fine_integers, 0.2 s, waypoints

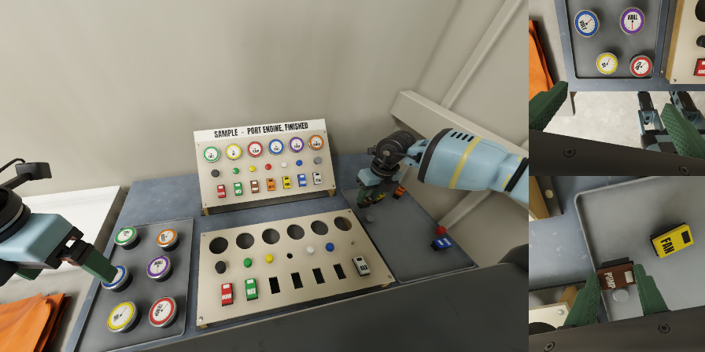R 464 -435 924, 0 0 -100, 3 -100 0, 39. L 286 250 1120, -1 0 -100, -24 -97 1, 110. Base. Head -11 44. Camera 114 -17 1432, 71 -14 -69, -20 -98 0
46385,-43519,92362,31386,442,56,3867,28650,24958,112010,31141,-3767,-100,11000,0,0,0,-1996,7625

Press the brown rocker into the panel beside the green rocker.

45701,-42360,96562,31338,1811,57,2468,28626,24971,112001,31140,-3768,-99,11000,8,9,1,-1997,7612
